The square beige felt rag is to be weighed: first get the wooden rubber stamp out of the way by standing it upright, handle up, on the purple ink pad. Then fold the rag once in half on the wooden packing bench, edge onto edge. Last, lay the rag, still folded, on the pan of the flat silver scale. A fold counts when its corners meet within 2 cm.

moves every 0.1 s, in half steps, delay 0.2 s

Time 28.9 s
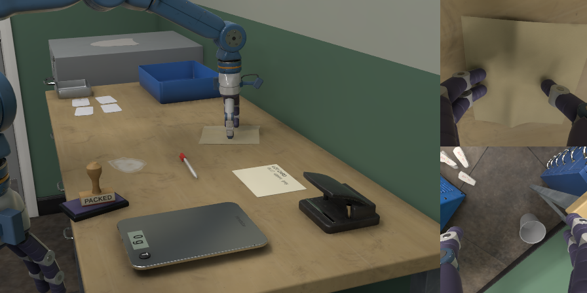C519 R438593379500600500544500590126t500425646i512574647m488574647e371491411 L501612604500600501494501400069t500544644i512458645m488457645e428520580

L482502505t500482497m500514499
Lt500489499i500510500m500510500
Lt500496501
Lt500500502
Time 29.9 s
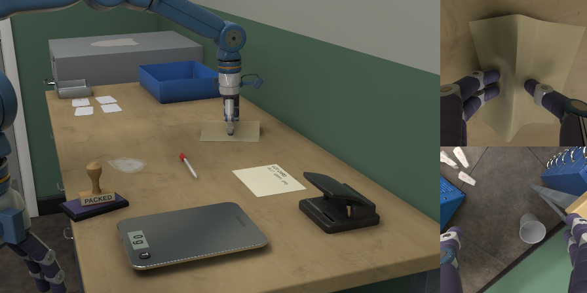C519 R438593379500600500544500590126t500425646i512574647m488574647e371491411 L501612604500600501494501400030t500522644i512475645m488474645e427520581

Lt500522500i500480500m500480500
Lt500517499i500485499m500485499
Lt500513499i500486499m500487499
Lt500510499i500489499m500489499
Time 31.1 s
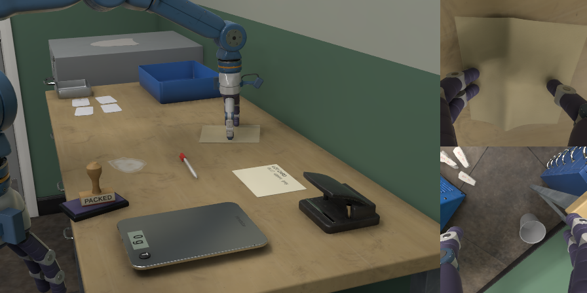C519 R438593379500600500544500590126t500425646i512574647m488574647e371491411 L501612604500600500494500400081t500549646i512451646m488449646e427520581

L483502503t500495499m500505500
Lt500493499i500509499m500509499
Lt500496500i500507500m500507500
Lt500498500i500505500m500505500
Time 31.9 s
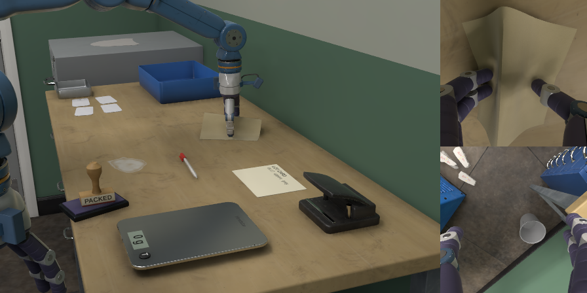C519 R438593379500600500544500590126t500425646i512574647m488574647e371491411 L501612604500600501494501400048t500531645i512466646m488465646e427520580

L482442502t500506500i500496500m500498500
L480418503t500507500m500497500
L480424503500506500500
L482456502502518501500i500498500
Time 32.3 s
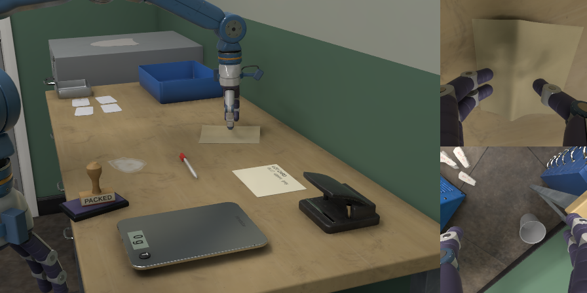C519 R438593379499600500544500590126t500425646i512574647m488574647e371491411 L501604604500600501494501400052t500535645i512466646m488465647e426515583

L483480503502528501500
L486490502500534500500
L483492503500536500500
L482492502502536501500
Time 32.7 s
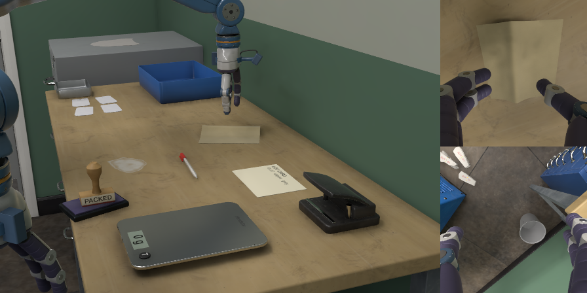C519 R438593379500600500544500590126t500425646i512574647m488574647e371491411 L500596604500600501478501403057t500538645i512463646m488463647e423509585

L482492502502536501500
L484494501500536500500
L486494502500534500500
L484494501500534500500
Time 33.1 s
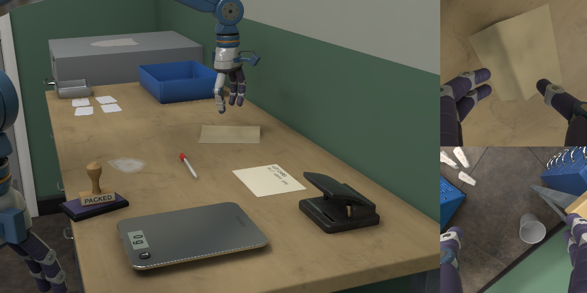C519 R438593379500600500544500590126t500425646i512574647m488574647e371491411 L500596604500600501451501413058t500538645i512463646m488463647e422508586

L483492500500536500500
L483492503500536500500
L483492503502536501500
L483494503502536501500
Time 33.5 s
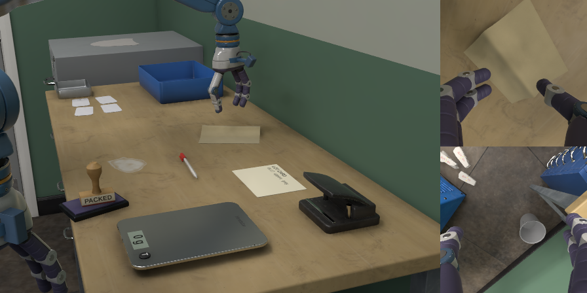C519 R438593379500600500544500590126t500425646i512574647m488574647e371491411 L500596603500600500431500428058t500538645i512463646m488463647e422508586

L484494501500536500500
L484492501500534500500
L483492503500534500500
L483492503500536500500
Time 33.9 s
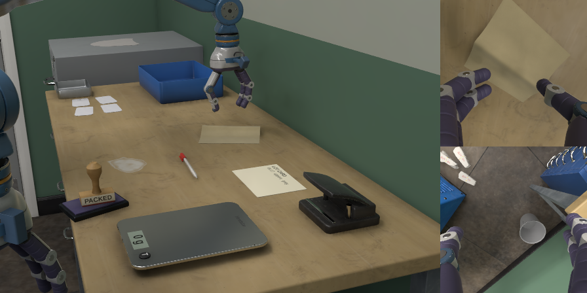C519 R438593379500600500544500590126t500425646i512574647m488574647e371491411 L500596603500600500412500453058t500538645i512463646m488463647e422508587

L483492503501536498500
L483492503503534500500
L483492503502532501500
L484494501500532500500
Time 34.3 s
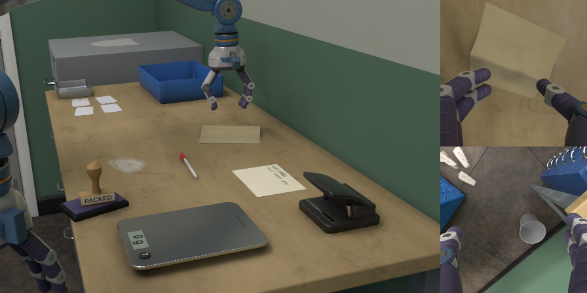C519 R438593379500600500544500590126t500425646i512574647m488574647e371491411 L499595603501600500402501480058t500538645i512463646m488463647e421507587

L484494501500528500500
L483492503502518501500
L483492503502510501500
L486494502500502500500
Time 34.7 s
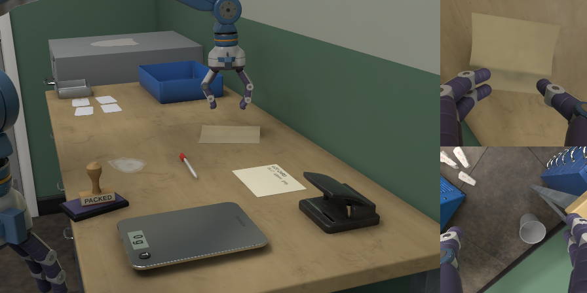C519 R438593379500600500544500590126t500425646i512574647m488574647e371491411 L499595603501600500400501502058t500538645i512463646m488463647e421507588

L486494502
hold
hold
L487504501
L491522496500502500500
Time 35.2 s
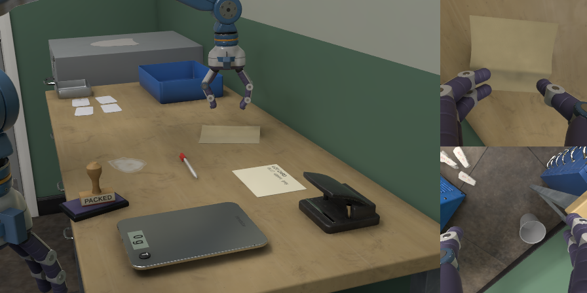C519 R438593379500600500544500590126t500425646i512574647m488574647e371491411 L499595603501600500400501505058t500538645i512463646m488463647e421507587

L491542491
L495556489500502500500
L493554493500502500500
L490542498
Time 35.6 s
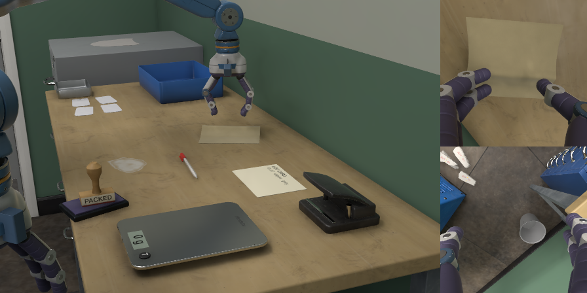C519 R438593379500600500544500590126t500425646i512574647m488574647e371491411 L500601602500600500400500507058t500538645i512463646m488463647e424510585

L486522502501500498500
hold
hold
Lm500499500
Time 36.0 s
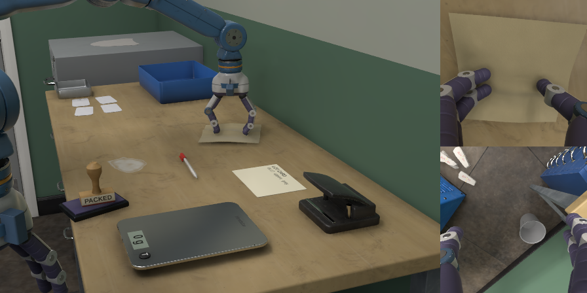C519 R438593379500600500544500590126t500425646i512574647m488574647e371491411 L501611601500600500400500508057t500538645i512463646m488464646e427517581

hold
L484496501
L484498501
L483500503
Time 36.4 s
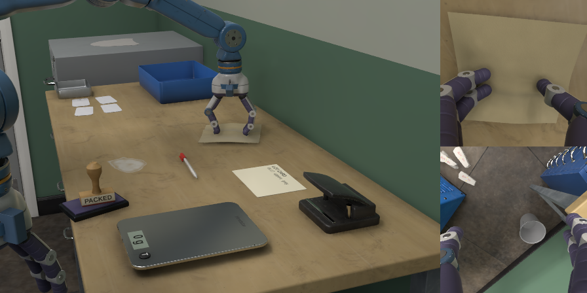C519 R438593379500600500544500590126t500425646i512574647m488574647e371491411 L501612601501600500400501509058t500538645i512463646m488464646e427517581

L486502502
L486502502t500500501
Lm500499501
Lt500499501
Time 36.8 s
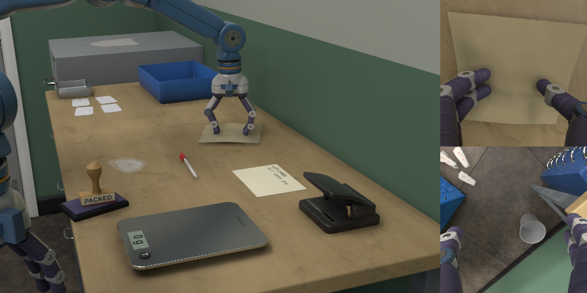C519 R438593379500600500544500590126t500425646i512574647m488574647e371491411 L501612601501600500400501508058t500538645i512463646m488463646e427518580

Li500500501
Lt500498501i500501501m500500501
Lt500495500i500505500m500505500
L484504501
L486506502t500495500i500505500m500505500
L485506504t500495500i500505500m500505500
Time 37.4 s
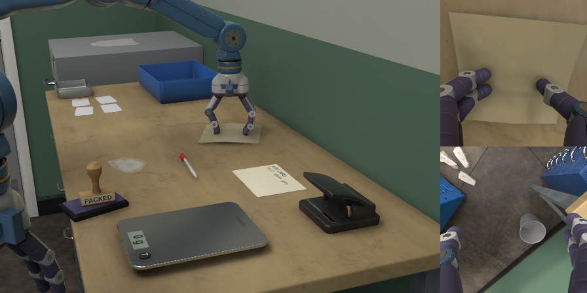C519 R438593379500600500544500590126t500425646i512574647m488574647e371491411 L501611600501600500400501509057t500538646i512464647m488464647e427518580

Lt500495500i500505500m500505500
Lt500495500i500505500m500505500
Lt500494500i500505500m500505500
Li500505500m500505500
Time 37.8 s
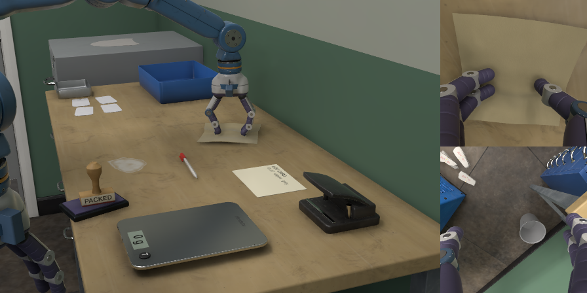C519 R438593379500600500544500590126t500425646i512574647m488574647e371491411 L501612600501600500400501509049t500535646i512469647m488469647e427518580

Lt500494500i500505500m500505500
Lt500497499i500501500m500501500
Lt500491498i500506499m500506499
Lt500485496i500510498m500510498
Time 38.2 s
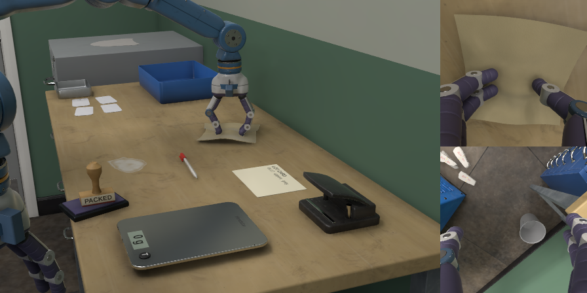C519 R438593379500600500544500590126t500425646i512574647m488574647e371491411 L501611600500600500400500508042t500532646i512473646m488473646e427518580

Lt500483495i500512497m500512497
Lt500486496i500511497m500511497
L483500503500498503500t500490497i500509498m500509498
Lt500493499i500507499m500507499
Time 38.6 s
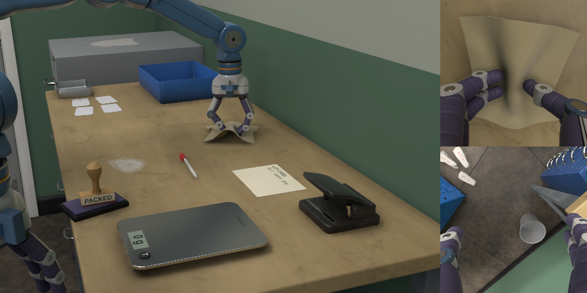C519 R438593379500600500544500590126t500425646i512574647m488574647e371491411 L501612600501600500400501509019t500518642i512482644m488481644e427518580

Lt500494500i500506500m500506500
Lt500495500i500505500m500505500
Lt500495499i500505500m500505500
Lt500495499i500505500m500505500
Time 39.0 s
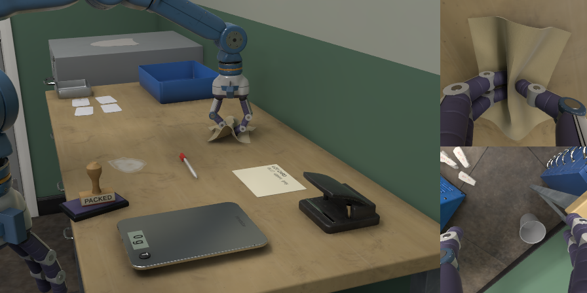C519 R438593379500600500544500590126t500425646i512574647m488574647e371491411 L501613600500600500400500508003t500510641i512490643m488489643e428519580

Lt500494498i500505499m500505499
Li500505499m500505499
Lt500494498i500506499m500505499
L486494502t500494498
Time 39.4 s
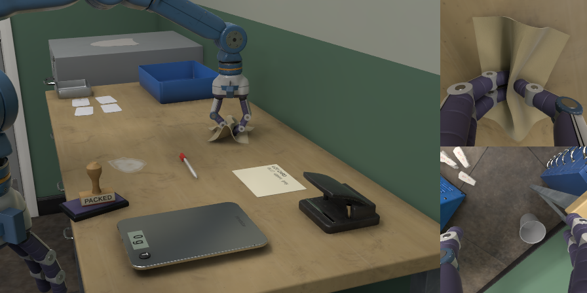C519 R438593379500600500544500590126t500425646i512574647m488574647e371491411 L501612600500600500400500508000t500508641i512492643m488492643e428519580

L485482504502494497500m500505499
L482468505502488494500t500493497i500506498
L481446506501482491500t500492497i500507497m500506498
L483426507502476487500i500507498
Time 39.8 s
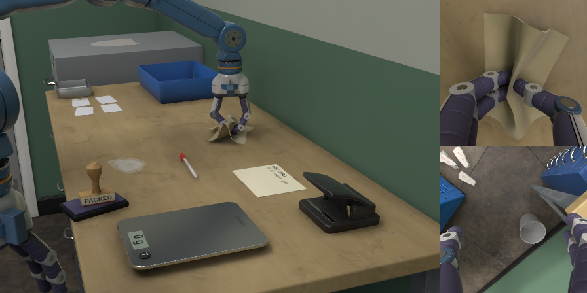C519 R438593379499600500544500590126t500425646i512574647m488574647e371491411 L501611600501600500400501506000t500508642i512493644m488493644e427517581

L484434506503472485500m500506498
L483458507508470486500
L484476509511470484500t500492497i500508497m500507498
L485488507511470484500
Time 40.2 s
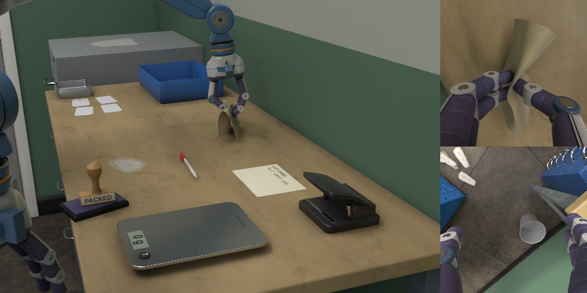C519 R438593379500600500544500590126t500425646i512574647m488574647e371491411 L501599601512599502401512488000t500507642i512493645m488494644e419506591

L484492509513470485500t500491496
L484490509514468483500i500508497m500508497
L484490509513468482500t500490496
L486492510513468482500
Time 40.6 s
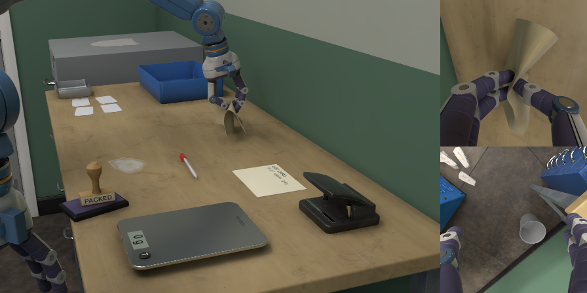C519 R438593379500600500544500590126t500425646i512574647m488574647e371491411 L501597602522596515409526469000t500507643i512493645m488494645e412504597

L485492511513468482500i500509497
L486492510513468482500i500510496m500509496
L488492511513470482500t500490495
L488492511514470483500
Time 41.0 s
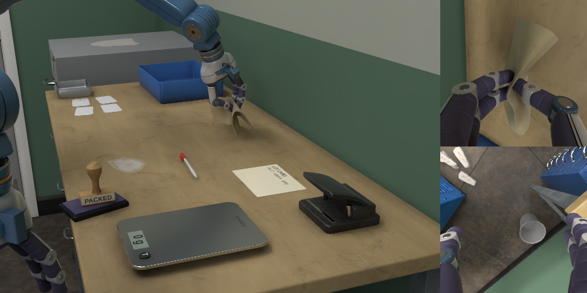C519 R438593379500600500544500590126t500425646i512574647m488574647e371491411 L502597603530590530423542452000t500507643i512493645m488494645e410504600

L489492509513468482500
L489494509513468482500
L490494510513470482500
L492494511513468482500
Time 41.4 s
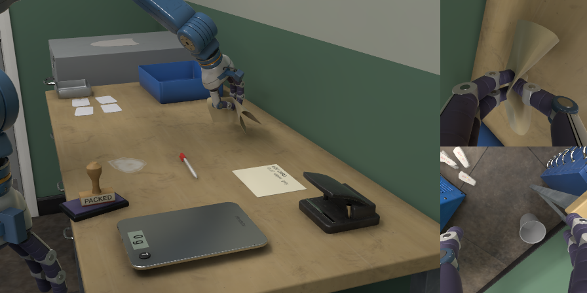C519 R438593379500600500544500590126t500425646i512574647m488574647e371491411 L502596603534582546442557441000t500507643i512494645m488494645e413501596

L491498506511472484500
L490506500512478486500
L483522493512486489500
L478540482512494494500
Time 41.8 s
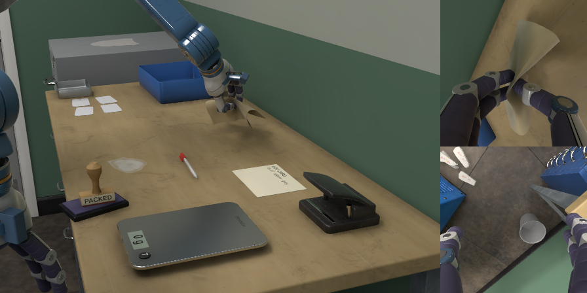C519 R438593379500600500544500590126t500425646i512574647m488574647e371491411 L503596604533573560463568437000t500507643i512494645m488494645e419500587

L476546478
L476544478497498500500
L480530486488498506500
L485514497480500511500
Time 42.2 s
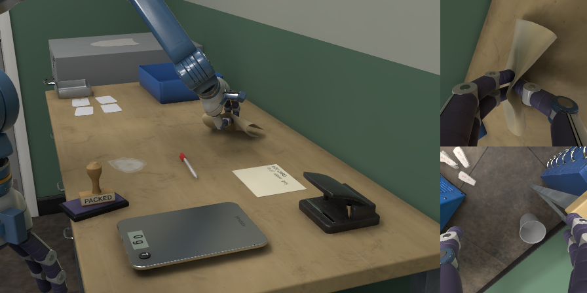C519 R438593379500600500544500590126t500425646i512574647m488574647e371491411 L500605599533568566469574440000t500507643i512494645m488494645e426502576

L488502506472500515500
L489498509469498517500
L490498508467498516500
L491496506467500516500
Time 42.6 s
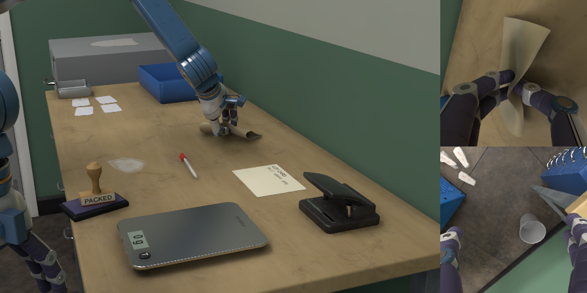C519 R438593379500600500544500590126t500425646i512574647m488574647e371491411 L498610597526580554464559428000t500507643i512494645m488494645e425503578

L490496508466500518500
L490494508466500518500
L490494508466500518500
L488496506467498519500
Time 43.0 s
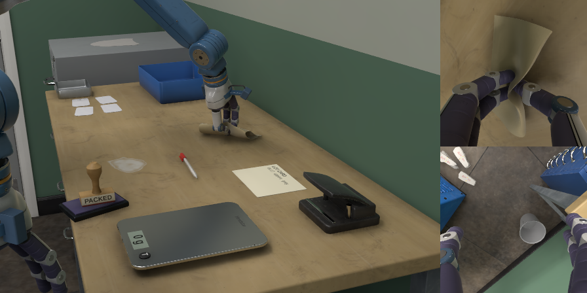C519 R438593379500600500544500590126t500425646i512574647m488574647e371491411 L498611596515594531458535416000t500507643i512494646m488494645e423504584

L488496506469498517500
L489496502470500515500
L487496501475500512500
L487496501481500509500
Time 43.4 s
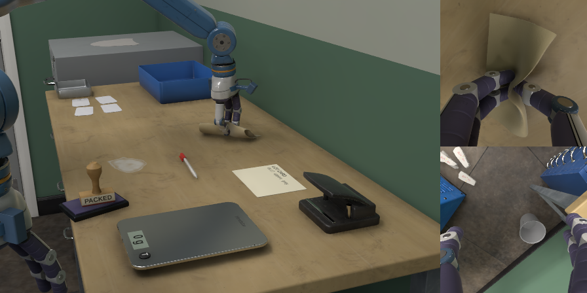C519 R438593379500600500544500590126t500425646i512574647m488574647e371491411 L499611597504599510456511411000t500507643i512494646m488494645e424509583

L486494502489500505500
hold
hold
L484494499
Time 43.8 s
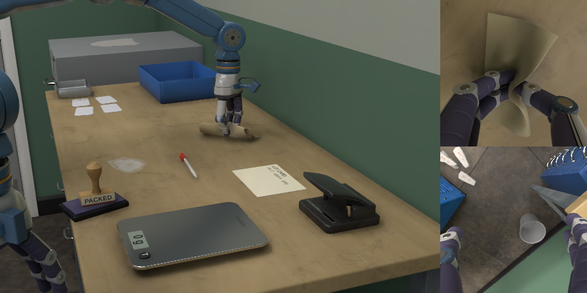C519 R438593379500600500544500590126t500425646i512574647m488574647e371491411 L499611596497600495454494411000t500507643i512494646m488495645e427515581

L482492495t500493497i500507497m500506498
L482492495t500502500i500498499m500497500
L481490496t500511502i500490501m500489502
L482474495t500513502i500488501m500487501
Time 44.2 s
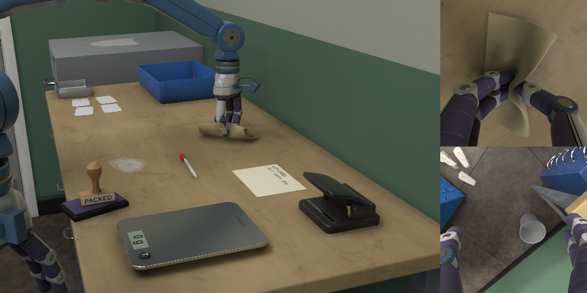C519 R438593379500600500544500590126t500425646i512574647m488574647e371491411 L498611595497600495455494411000t500507643i512493646m488494645e426514581

L480458493t500513502i500487501m500488501
L476446486t500506501i500494501m500494501
L471440475t500501500
L469444471t500499500
